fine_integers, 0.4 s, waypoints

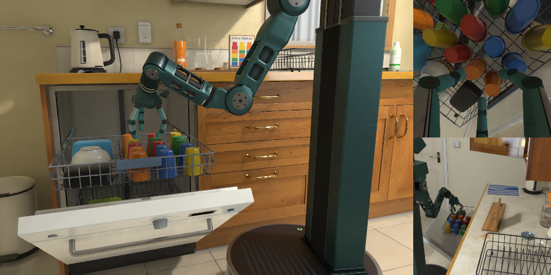R 537 -60 712, 12 -18 -98, -34 92 -21, 70, tips 0 -44 153, 37 22 153, -37 22 152. Base. Camera 440 983 890, -10 -98 -19, -99 11 -1
53685,-5975,71248,-5496,29918,-3068,6999,0,-4366,15260,3725,2151,15292,-3742,2161,15249,0,0,0

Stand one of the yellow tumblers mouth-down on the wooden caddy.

59834,-21129,70949,-7577,29199,-4748,7018,0,-4364,15265,3708,2206,15285,-3796,2199,15240,0,0,-5
